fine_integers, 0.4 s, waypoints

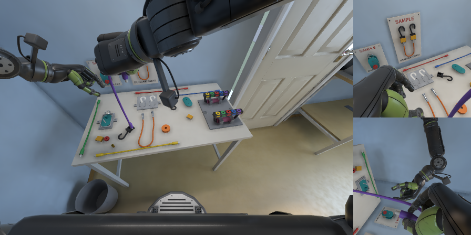R 411 153 1216, 75 26 -61, -29 96 5, 3, tips 19 35 124, 16 60 126, 6 45 63, -10 43 56, -22 42 51. L 474 301 1110, 5 -50 -86, -100 -9 -1, 22, tips 15 -21 125, 15 -72 125, 7 -44 74, -10 -40 66, -21 -39 60. Base. Head 0 50. Camera 99 3 1387, 64 0 -77, 0 -100 0
41136,15318,121556,-2984,22216,2166,280,1858,3465,12373,1571,5994,12558,645,4496,6251,-970,4326,5562,-2197,4171,5095,47351,30125,110989,20236,-18474,5526,2180,1486,-2124,12452,1471,-7223,12528,650,-4386,7396,-964,-4041,6586,-2148,-3907,5956,0,0,0,14,8720

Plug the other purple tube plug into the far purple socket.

40538,16851,122360,-3774,21964,1960,33,1884,4554,12056,1731,5020,12254,641,4496,6284,-981,4281,5565,-2133,4091,5168,47353,30037,111024,20244,-18481,5523,2248,1541,-2126,12455,1462,-7195,12527,646,-4386,7406,-972,-4043,6563,-2123,-3934,5899,0,33,1,59,8726
